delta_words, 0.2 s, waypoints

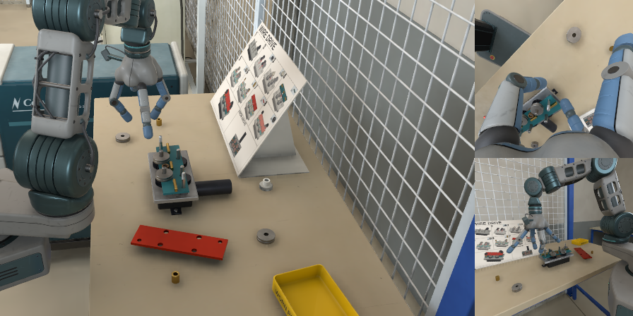R -204 633 1153, 0 100 0, 96 0 29, 43, tips 0 -31 157, 124 0 138, 0 31 157, -124 0 138. Base. Camera 773, 3 54 84, 100 -6 0

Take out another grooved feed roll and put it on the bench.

R right 20 up 7 near 29 cw 9 open 1t500500500i499500500m500500500r500500500 B500500500
